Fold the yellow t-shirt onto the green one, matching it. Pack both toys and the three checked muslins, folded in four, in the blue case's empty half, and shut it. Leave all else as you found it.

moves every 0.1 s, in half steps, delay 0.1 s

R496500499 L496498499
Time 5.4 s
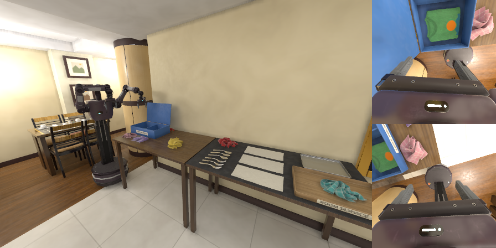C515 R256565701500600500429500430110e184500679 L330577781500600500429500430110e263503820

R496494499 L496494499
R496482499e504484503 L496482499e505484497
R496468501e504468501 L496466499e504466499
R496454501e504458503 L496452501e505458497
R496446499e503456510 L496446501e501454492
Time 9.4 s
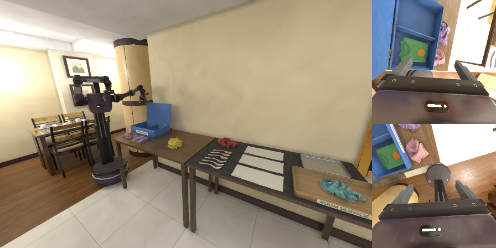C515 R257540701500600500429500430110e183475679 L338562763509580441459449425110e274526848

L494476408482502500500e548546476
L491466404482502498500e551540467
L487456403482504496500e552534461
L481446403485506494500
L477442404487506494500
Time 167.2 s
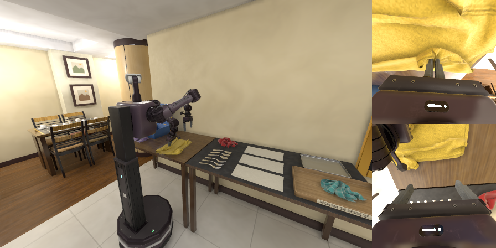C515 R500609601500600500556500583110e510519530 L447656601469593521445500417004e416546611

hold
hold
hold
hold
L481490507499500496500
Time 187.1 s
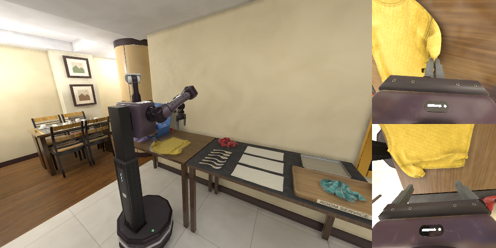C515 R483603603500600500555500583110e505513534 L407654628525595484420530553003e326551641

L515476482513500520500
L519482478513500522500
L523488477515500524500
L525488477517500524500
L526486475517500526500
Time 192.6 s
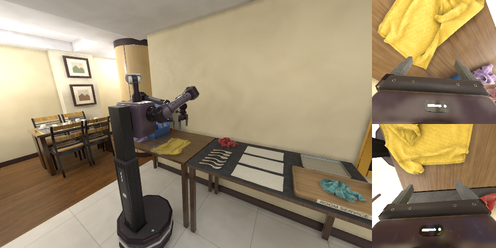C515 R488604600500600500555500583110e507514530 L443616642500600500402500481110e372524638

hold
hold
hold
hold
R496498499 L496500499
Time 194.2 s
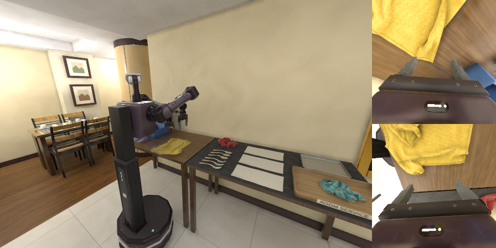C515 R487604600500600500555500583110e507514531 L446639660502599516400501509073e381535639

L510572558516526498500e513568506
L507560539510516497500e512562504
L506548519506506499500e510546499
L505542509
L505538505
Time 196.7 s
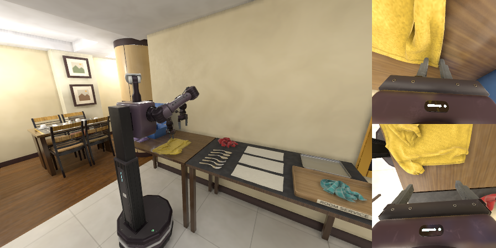C515 R487603600500600500555500583110e507514531 L447662673507597525403500524028e381555640

L498504498
L498506498
L498506498500500500490
L498506498500500500490
L498506498500500502490
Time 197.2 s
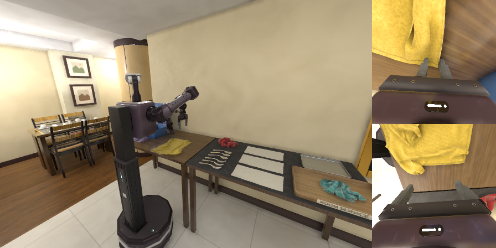C515 R487603600500600500555500583110e507514531 L447663673507597525403501524028e382555640

hold
hold
L494506499500500500491
L494506499500500500491
L494506497500500502491
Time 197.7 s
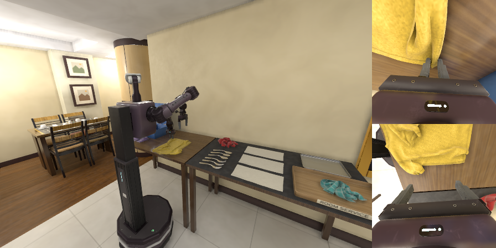C515 R487603600500600500555500583110e507514531 L448662673507597525403501524018e382555640

hold
L494506497500500502491
hold
L494506499
hold
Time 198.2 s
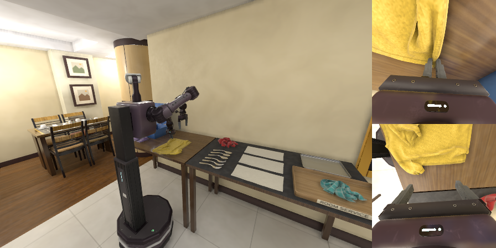C515 R487603600500600500555500583110e507514531 L448662673507597525403501524007e382555640

L494506497500500500495
hold
hold
hold
hold
Le502518498
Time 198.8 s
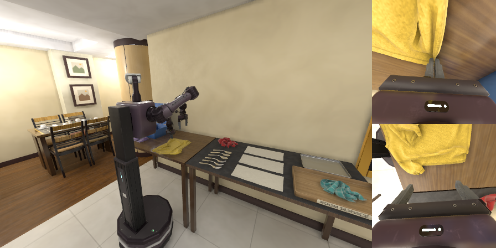C515 R487603600500600500555500583110e507514531 L448662673507597525403501524003e382555640

Le492534501
Le488546500
Le486550498
Le486550496
Le487550494
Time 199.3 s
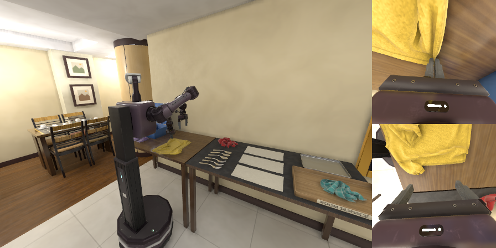C515 R487603600500600500555500583110e507514531 L448662673507597525403501524002e377565640

Le491548491
L496506497e496550487
Le494546487
Le496546485
Le496546483
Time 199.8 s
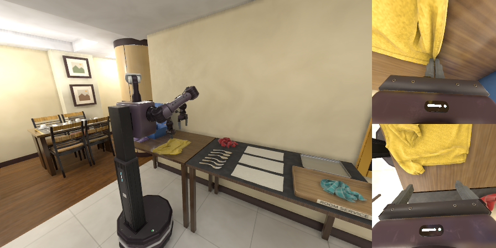C515 R487603600500600500555500583110e507514531 L448662673507597525403501524002e373577638

Le498544482
Le501544480
Le501544476
Le504542474
Le504540474
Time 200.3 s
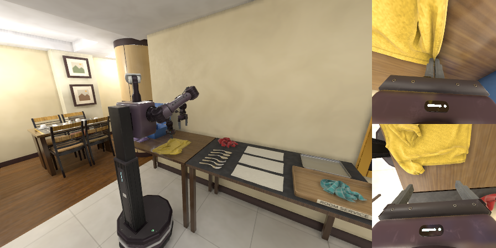C515 R487603600500600500555500583110e507514531 L448662673507597525403501524002e372588633

Le504540474
Le506538473
Le506536471
Le506536469
Le505536466
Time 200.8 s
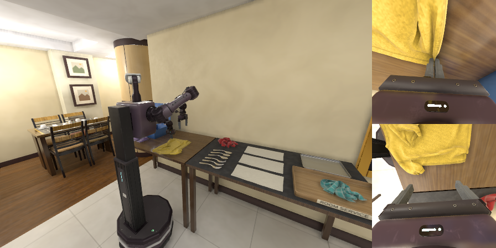C515 R487603600500600500555500583110e507514531 L448662673507597525403501524002e372599625

Le505534466
Le505530466
Le504528468
L496504497e502526470
L502496500499506496500e502516482
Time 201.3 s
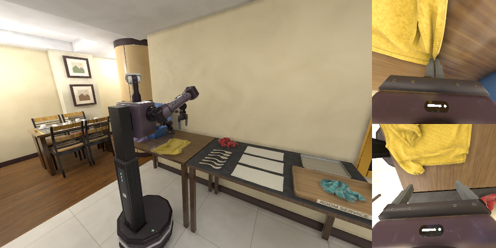C515 R487603600500600500555500583110e507514531 L448662673507597525403501524002e373607616

L512484504495514489500
L517474506492518485500
L517468506492520483500
L518474500501518496500
L519482496511516512500
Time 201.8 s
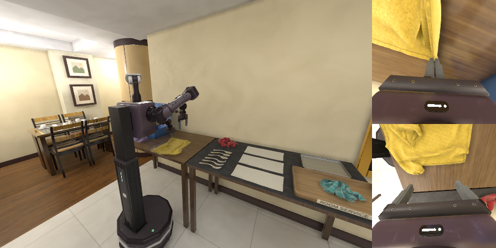C515 R487603600500600500555500583110e507514531 L452657675519596519408511538002e375606617

L523486493515514520500
L523486493517514521500
L521486493517514521500
L521486493517514521500
L521492491515512520500
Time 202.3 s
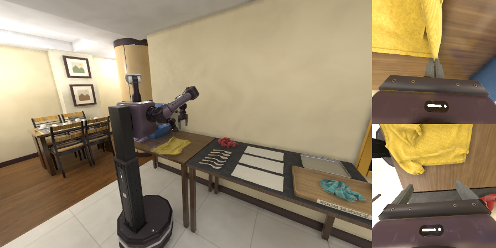C515 R487603600500600500555500583110e507514531 L459654673504595532415486551002e382600619

L520498489513506520500
L518502488513504520500
L518502488514504518500
L516500488514502518500
L516500488514502518500
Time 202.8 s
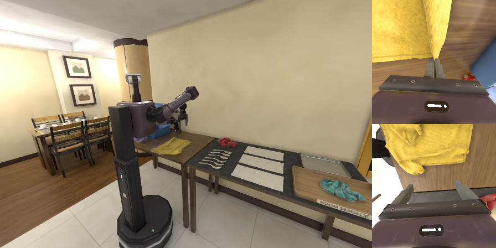C515 R487603600500600500555500583110e507514531 L465654671488589544422464551002e391594619

L516504486510502514500
L512508487507502509500
L512510489503502506500
L512508489503500506500
L512508487503500506500
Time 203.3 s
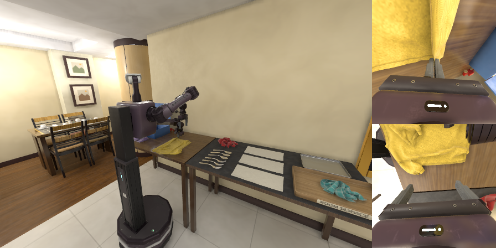C515 R487603600500600500555500583110e507514530 L469657668480584550426453549002e400589615

L510510487505500505500
L505504493504500503500
hold
hold
hold
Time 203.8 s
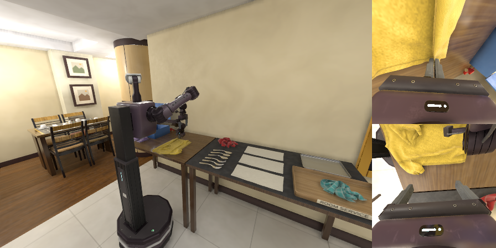C515 R487603600500600500555500583110e507514531 L471658667478583552428450548002e404587613

hold
hold
L494496497
hold
L494498497
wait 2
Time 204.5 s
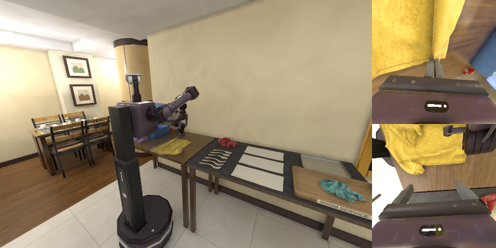C515 R487603600500600500555500583110e507514531 L471658667478583552428450548002e403587613

L501504496
L503508492500500500518
L501504494
hold
hold
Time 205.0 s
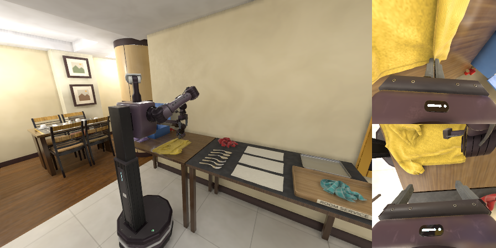C515 R488603600500600500555500583110e507514531 L472660666478583552428450548004e405586612

hold
hold
L497496495
L503492490497500494500
L510488487492500487500
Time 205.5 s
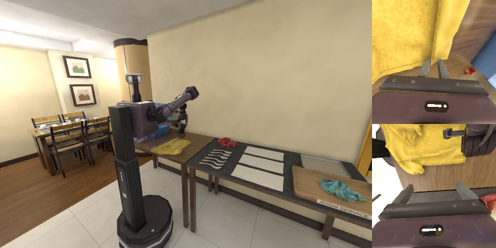C515 R487603600500600500555500583110e507514531 L473659665479584551427452549020e404587612

L510486487490500485500
L510484485490500485503
L504480486486496482500
L497476490483494479506
L495476493483492479500
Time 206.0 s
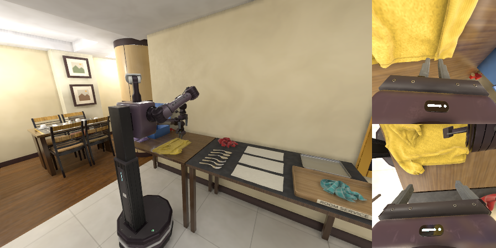C515 R487603600500600500555500583110e507514530 L476654662493591540419471551026e398592615

L495474493483492477504
L495474493483492477500
L495476491483490479506
L491480493483486479500e490522486
L489482494483482479506e488524482
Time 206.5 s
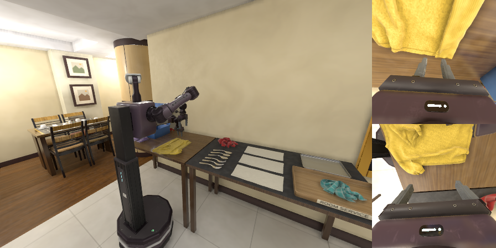C515 R487603600500600500555500583110e507514530 L474648660511597523410500544041e393599613

L489484494483478477500
L489484494483478477506
L486486496481478479500
L488484496481478479506
L489484494483480477500
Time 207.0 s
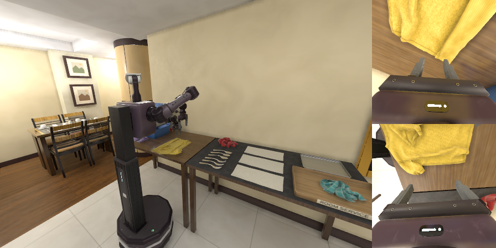C515 R487603600500600500555500583110e507514531 L472644660526596511406523524054e391605606

L486484496483480477506
L488482496483478479500
L488482496484480482500
L492490497491488489500e497498510
L496496499497496495500e485488538
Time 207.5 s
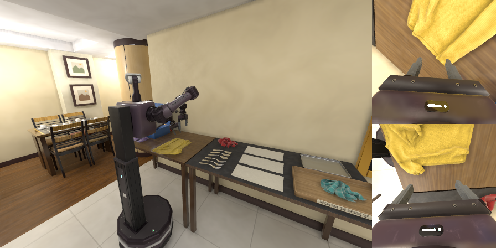C515 R487603600500600500555500583110e507514531 L470640659542591504409542503060e392608600

L496498501e479486548
Le477484549
Le473484549
Le471482547
Le471480547
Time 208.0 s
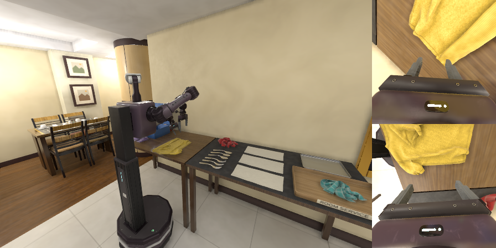C515 R487603600500600500555500583110e507514531 L470640659542591503409542502060e385604612

Le470478544
Le472476543
Le474474543
L498498498e474470541
Le477468537
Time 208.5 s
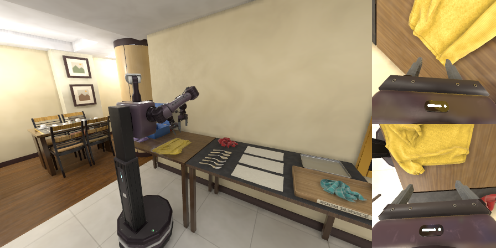C515 R487603600500600500555500583110e507514531 L470641659542591503409542502060e377598624

Le479466535
Le481462536
Le483460534
Le486458530
Le488456529
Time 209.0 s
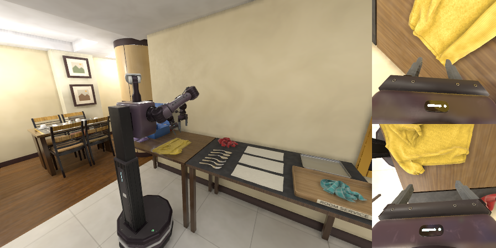C515 R487603600500600500555500583110e507514531 L470641659542591503409542502060e371588633

Le492454527
Le495454524
Le497452522
Le499452520
Le502452516
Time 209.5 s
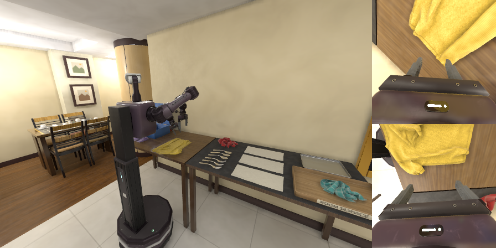C515 R487604600500600500555500583110e507514531 L470641659542591503409542502060e368576640

L495494495500496502506e502454512
R494498499 L482478483497484506500e499466510
R490498499 L470462472493474509513
R488496498 L464454469492470511500
R490494501 L464454469492470513507e505474505
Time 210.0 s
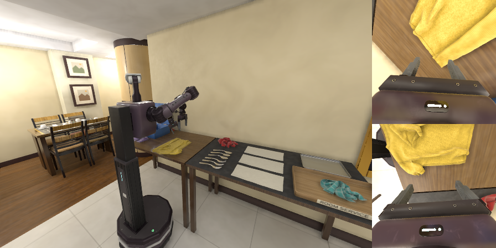C515 R486603601500600500555500583110e507514531 L464634655536593506408536485073e366567643

R490496501 L466454469492468513500e507454507
R490496501 L466456469492468513506e507444507
R490496501 L466456467490468513500e512446504
R490496501 L466454467490468513506e512446502
R490496501e497502506 L466454467492470513500e510440499
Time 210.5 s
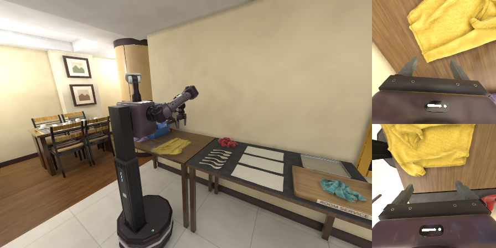C515 R483602601500600500555500583110e506513532 L455621646522597507414523455091e366553644

R490496501e493498507 L464456467492470513506e510440497
R490494501 L464454467490468513500e509434493
R490496501 L464454467490468513507e510430489
R490496501 L464454467492470513500e506430487
R490496501 L466454465492470513506e502432484
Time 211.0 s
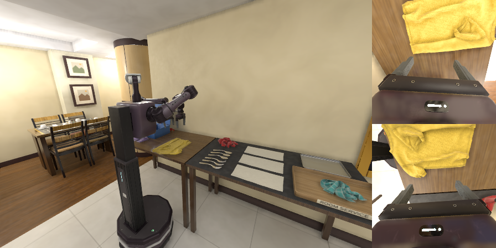C515 R481601602500600500555500583110e505512533 L445609638508600504430509429104e367534642

R490496499 L466454465490468513500e505438480
R492498499 L468458469492472511500e500448482
R494498499 L480476481495484507500e504470488
hold
L500500500500500500500
